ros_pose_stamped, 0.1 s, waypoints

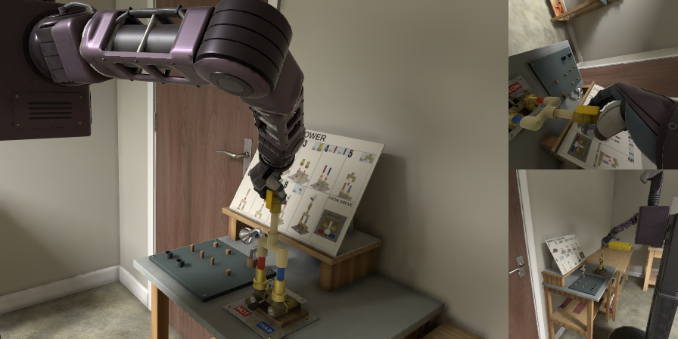R 434 -225 260, 57 2 -82, -3 100 1, 23, tips 11 21 104, 20 57 105, 6 58 105, -8 36 47, -18 35 42. Base. Camera -124 -842 513, 61 76 -23, 79 -62 6
pose: {position: {x: 0.4339, y: -0.2254, z: 0.2602}, orientation: {x: -0.015, y: 0.954, z: 0.008, w: 0.300}}
gripper: {position: 0.0235}
thumb: {thumb_x: 0.0114, thumb_y: 0.0214, thumb_z: 0.1044}
index: {index_x: 0.0204, index_y: 0.0574, index_z: 0.1051}
middle: {middle_x: 0.0056, middle_y: 0.0576, middle_z: 0.1049}
ring: {ring_x: -0.0084, ring_y: 0.0359, ring_z: 0.0470}
little: {little_x: -0.0182, little_y: 0.0347, little_z: 0.0425}
base: {forward: 0.0000, left: 0.0000, turn_left: 0.000}

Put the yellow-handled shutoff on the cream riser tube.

pose: {position: {x: 0.4339, y: -0.2253, z: 0.2596}, orientation: {x: -0.014, y: 0.954, z: 0.008, w: 0.300}}
gripper: {position: 0.0095}
thumb: {thumb_x: 0.0128, thumb_y: 0.0314, thumb_z: 0.1021}
index: {index_x: 0.0189, index_y: 0.0519, index_z: 0.1043}
middle: {middle_x: 0.0050, middle_y: 0.0531, middle_z: 0.1041}
ring: {ring_x: -0.0085, ring_y: 0.0361, ring_z: 0.0470}
little: {little_x: -0.0176, little_y: 0.0337, little_z: 0.0434}
base: {forward: 0.0002, left: -0.0005, turn_left: 0.000}
